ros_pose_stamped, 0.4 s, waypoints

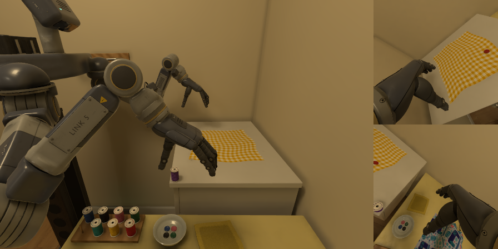R 504 -311 260, 0 0 -100, 100 0 0, 96, tips 15 -12 123, 21 106 124, 4 106 125, -13 107 122, -28 104 102. L 535 196 260, 0 0 -100, -100 0 0, 96, tips 15 12 123, 21 -106 124, 4 -106 125, -13 -107 122, -28 -104 102. Camera 518 -667 516, -3 92 -39, 100 2 -2
right_pose: {position: {x: 0.5040, y: -0.3114, z: 0.2599}, orientation: {x: -0.707, y: -0.707, z: 0.000, w: 0.001}}
right_gripper: {position: 0.0960}
right_thumb: {thumb_x: 0.0149, thumb_y: -0.0120, thumb_z: 0.1231}
right_index: {index_x: 0.0211, index_y: 0.1056, index_z: 0.1242}
right_middle: {middle_x: 0.0039, middle_y: 0.1063, middle_z: 0.1253}
right_ring: {ring_x: -0.0126, ring_y: 0.1067, ring_z: 0.1216}
right_little: {little_x: -0.0282, little_y: 0.1043, little_z: 0.1022}
left_pose: {position: {x: 0.5347, y: 0.1964, z: 0.2602}, orientation: {x: 0.707, y: -0.707, z: -0.001, w: 0.000}}
left_gripper: {position: 0.0960}
left_thumb: {thumb_x: 0.0151, thumb_y: 0.0120, thumb_z: 0.1231}
left_index: {index_x: 0.0211, index_y: -0.1057, index_z: 0.1242}
left_middle: {middle_x: 0.0040, middle_y: -0.1062, middle_z: 0.1253}
left_ring: {ring_x: -0.0125, ring_y: -0.1069, ring_z: 0.1215}
left_little: {little_x: -0.0281, little_y: -0.1044, little_z: 0.1022}

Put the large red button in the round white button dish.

right_pose: {position: {x: 0.5040, y: -0.3116, z: 0.2416}, orientation: {x: -0.707, y: -0.707, z: 0.000, w: 0.001}}
left_pose: {position: {x: 0.5345, y: 0.1969, z: 0.2422}, orientation: {x: 0.707, y: -0.707, z: -0.001, w: 0.000}}
